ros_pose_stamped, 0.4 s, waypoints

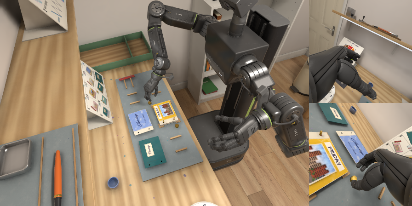R 476 -35 71, 2 1 -100, 90 44 2, 32, tips 13 17 104, 20 62 106, 5 62 105, -8 34 56, -18 33 50. L 397 455 410, 72 -56 -41, -64 -76 -8, 81, tips 13 10 103, 18 -89 104, 3 -90 105, -11 -90 102, -24 -88 86. Base. Camera 631 736 946, -13 -63 -76, -95 29 -7
right_pose: {position: {x: 0.4755, y: -0.0354, z: 0.0707}, orientation: {x: 0.528, y: 0.849, z: 0.010, w: 0.005}}
right_gripper: {position: 0.0318}
right_thumb: {thumb_x: 0.0126, thumb_y: 0.0174, thumb_z: 0.1045}
right_index: {index_x: 0.0198, index_y: 0.0621, index_z: 0.1055}
right_middle: {middle_x: 0.0051, middle_y: 0.0615, middle_z: 0.1054}
right_ring: {ring_x: -0.0085, ring_y: 0.0339, ring_z: 0.0558}
right_little: {little_x: -0.0181, little_y: 0.0331, little_z: 0.0499}
left_pose: {position: {x: 0.3966, y: 0.4554, z: 0.4101}, orientation: {x: 0.781, y: -0.308, z: 0.520, w: 0.153}}
left_gripper: {position: 0.0806}
left_thumb: {thumb_x: 0.0127, thumb_y: 0.0103, thumb_z: 0.1033}
left_index: {index_x: 0.0177, index_y: -0.0890, index_z: 0.1043}
left_middle: {middle_x: 0.0033, middle_y: -0.0895, middle_z: 0.1053}
left_ring: {ring_x: -0.0105, ring_y: -0.0901, ring_z: 0.1021}
left_little: {little_x: -0.0237, little_y: -0.0879, little_z: 0.0857}
base: {forward: 0.0000, left: 0.0000, turn_left: 0.000}

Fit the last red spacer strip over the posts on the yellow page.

right_pose: {position: {x: 0.5087, y: -0.1171, z: 0.0711}, orientation: {x: 0.381, y: 0.925, z: 0.012, w: 0.003}}
right_gripper: {position: 0.0256}
right_thumb: {thumb_x: 0.0126, thumb_y: 0.0210, thumb_z: 0.1045}
right_index: {index_x: 0.0198, index_y: 0.0575, index_z: 0.1053}
right_middle: {middle_x: 0.0050, middle_y: 0.0582, middle_z: 0.1053}
right_ring: {ring_x: -0.0085, ring_y: 0.0338, ring_z: 0.0548}
right_little: {little_x: -0.0179, little_y: 0.0331, little_z: 0.0498}
left_pose: {position: {x: 0.3969, y: 0.4550, z: 0.4101}, orientation: {x: 0.782, y: -0.308, z: 0.520, w: 0.154}}
left_thumb: {thumb_x: 0.0126, thumb_y: 0.0103, thumb_z: 0.1033}
left_ring: {ring_x: -0.0106, ring_y: -0.0901, ring_z: 0.1021}
base: {forward: -0.0001, left: 0.0000, turn_left: 0.000}
